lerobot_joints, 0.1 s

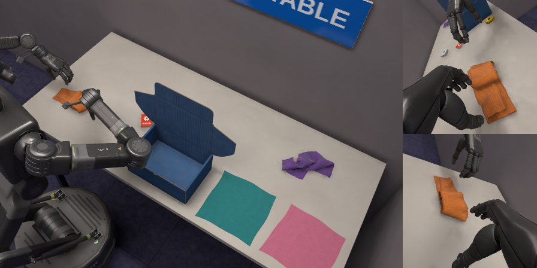R joints 72 31 -81 122 53 -59 30, 367 47 914, 5 10 -99, 45 89 11, 96, tips 15 -12 123, 21 106 124, 4 107 125, -13 107 122, -28 104 102. L joints 32 81 -40 113 112 -53 -53, 372 296 898, 4 -10 -99, -35 93 -11, 66, tips 15 -7 125, 21 -88 125, 4 -87 125, -13 -88 122, -28 -90 109. Torso joints 284. Base. Camera -155 -1068 2297, 45 39 -81, 69 -72 4
{"right_j1.pos": 71.9, "right_j2.pos": 30.6, "right_j3.pos": -81.1, "right_j4.pos": 122.1, "right_j5.pos": 53.1, "right_j6.pos": -59.1, "right_j7.pos": 30.4, "right_grip.pos": 100, "right_thumb_x.pos": 14.8, "right_thumb_y.pos": -12.4, "right_thumb_z.pos": 122.9, "right_index_x.pos": 21.4, "right_index_y.pos": 105.9, "right_index_z.pos": 124.2, "right_middle_x.pos": 4.0, "right_middle_y.pos": 106.6, "right_middle_z.pos": 125.4, "right_ring_x.pos": -12.8, "right_ring_y.pos": 106.9, "right_ring_z.pos": 121.7, "right_little_x.pos": -27.9, "right_little_y.pos": 104.3, "right_little_z.pos": 102.2, "left_j1.pos": 32.2, "left_j2.pos": 81.1, "left_j3.pos": -39.6, "left_j4.pos": 113.3, "left_j5.pos": 112.4, "left_j6.pos": -53.4, "left_j7.pos": -53.1, "left_grip.pos": 68, "left_thumb_x.pos": 14.7, "left_thumb_y.pos": -6.7, "left_thumb_z.pos": 124.6, "left_index_x.pos": 21.1, "left_index_y.pos": -87.6, "left_index_z.pos": 125.3, "left_middle_x.pos": 4.0, "left_middle_y.pos": -87.1, "left_middle_z.pos": 125.2, "left_ring_x.pos": -12.5, "left_ring_y.pos": -87.7, "left_ring_z.pos": 121.9, "left_little_x.pos": -27.8, "left_little_y.pos": -89.7, "left_little_z.pos": 109.1, "t1.pos": 283.6, "forward.pos": 0.0, "left.pos": 0.0, "turn_left.pos": 0.0}

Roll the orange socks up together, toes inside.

{"right_j1.pos": 70.7, "right_j2.pos": 34.5, "right_j3.pos": -79.8, "right_j4.pos": 127.1, "right_j5.pos": 49.5, "right_j6.pos": -61.8, "right_j7.pos": 36.2, "right_grip.pos": 100, "right_thumb_x.pos": 14.9, "right_thumb_y.pos": -11.8, "right_thumb_z.pos": 123.2, "right_index_x.pos": 21.4, "right_index_y.pos": 105.9, "right_index_z.pos": 124.4, "right_middle_x.pos": 4.0, "right_middle_y.pos": 106.6, "right_middle_z.pos": 125.4, "right_ring_x.pos": -12.7, "right_ring_y.pos": 107.3, "right_ring_z.pos": 121.7, "right_little_x.pos": -27.7, "right_little_y.pos": 104.4, "right_little_z.pos": 102.5, "left_j1.pos": 39.3, "left_j2.pos": 75.8, "left_j3.pos": -44.3, "left_j4.pos": 115.0, "left_j5.pos": 104.1, "left_j6.pos": -57.7, "left_j7.pos": -45.7, "left_grip.pos": 72, "left_thumb_x.pos": 14.7, "left_thumb_y.pos": -5.0, "left_thumb_z.pos": 124.6, "left_index_x.pos": 21.1, "left_index_y.pos": -88.2, "left_index_z.pos": 125.3, "left_middle_x.pos": 4.1, "left_middle_y.pos": -89.5, "left_middle_z.pos": 125.2, "left_ring_x.pos": -12.5, "left_ring_y.pos": -89.5, "left_ring_z.pos": 121.9, "left_little_x.pos": -27.8, "left_little_y.pos": -91.4, "left_little_z.pos": 108.2, "t1.pos": 283.1, "forward.pos": 0.0, "left.pos": 0.1, "turn_left.pos": 0.0}
